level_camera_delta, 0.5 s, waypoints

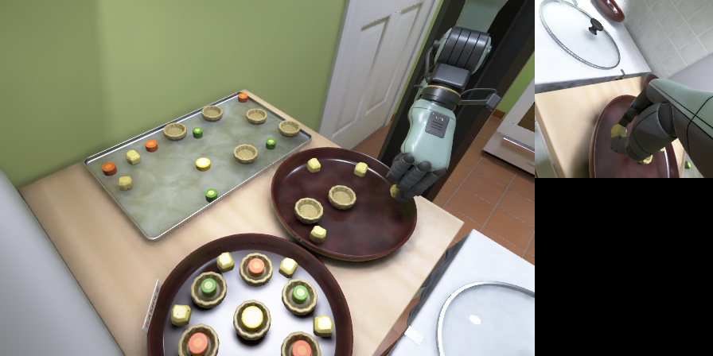R 296 447 431, -18 98 2, -28 -3 -96, 11, tips 21 34 149, 21 74 151, 8 54 80, -14 51 71. Base. Camera 511, 5 71 70, 100 -7 0

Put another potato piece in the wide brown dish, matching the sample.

R499515499500501500489t501507499i501493498m500500500r500500500 B500500500
